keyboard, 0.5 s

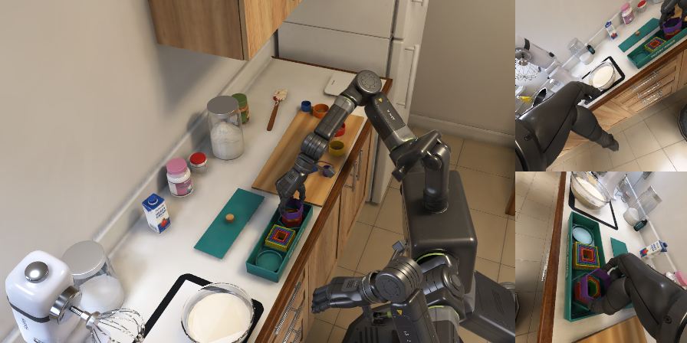R 33 1252 1147, 0 100 0, -82 0 -57, 41, tips 15 9 124, 15 85 125, 6 45 63, -10 43 56, -22 42 51. L 133 1048 639, 0 100 0, 90 0 -43, 96, tips 15 12 123, 21 -106 124, 4 -106 125, -13 -107 122, -28 -104 102. Base. Camera 1331, -4 69 73, 100 6 0

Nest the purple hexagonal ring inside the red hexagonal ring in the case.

R> d1 f11 w1 x15
